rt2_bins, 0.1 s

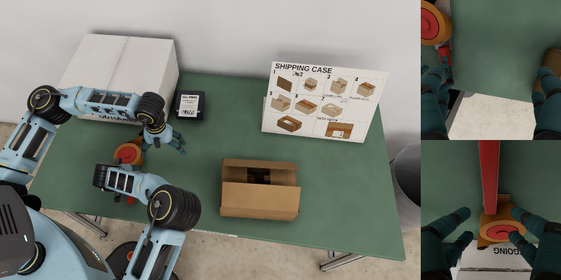R 363 153 95, 33 28 -90, -65 76 0, 49, tips 18 -33 131, 19 32 131, -19 32 131, -19 -32 131. L 479 55 225, 0 0 -100, 68 -74 0, 112, tips 19 66 131, 19 -66 131, -19 -66 131, -19 66 131. Base. Camera 233 -372 1062, 38 34 -86, 63 -77 -2

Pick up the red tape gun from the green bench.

0 129 129 119 128 128 128 144 128 128 128 128 128 128 128 128 128 128 128 128 128 128 128 128 128 128 0 128 128 128 128 128 128 128 128 128 128 128 128 128 128 128
